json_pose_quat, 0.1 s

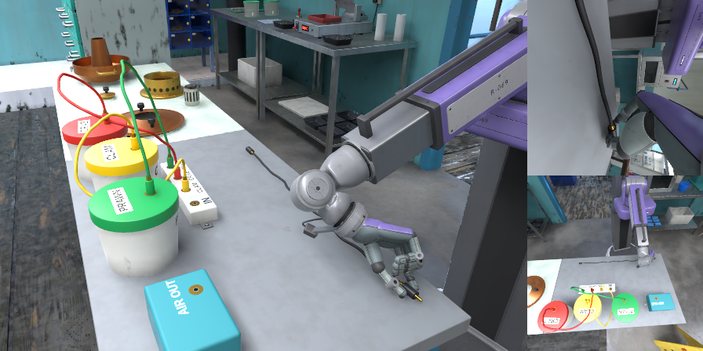R 516 67 11, 15 73 -67, -98 20 0, 0, tips 13 35 122, 15 65 123, 6 36 87, -9 31 78, -19 32 70. Base. Camera 1045 359 521, -54 -70 -47, -80 61 0
{"arm": {"position": [0.516, 0.067, 0.011], "rotation": [0.316, -0.579, 0.706, 0.258], "gripper": 0.000, "thumb": [0.013, 0.035, 0.122], "index": [0.015, 0.065, 0.123], "middle": [0.006, 0.036, 0.087], "ring": [-0.009, 0.031, 0.078], "little": [-0.019, 0.032, 0.070]}, "base": [0.000, 0.000, 0.000]}

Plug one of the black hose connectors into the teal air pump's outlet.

{"arm": {"position": [0.516, 0.068, 0.010], "rotation": [0.315, -0.580, 0.706, 0.257], "thumb": [0.015, 0.037, 0.121], "index": [0.015, 0.063, 0.123], "ring": [-0.009, 0.031, 0.077], "little": [-0.018, 0.033, 0.070]}}
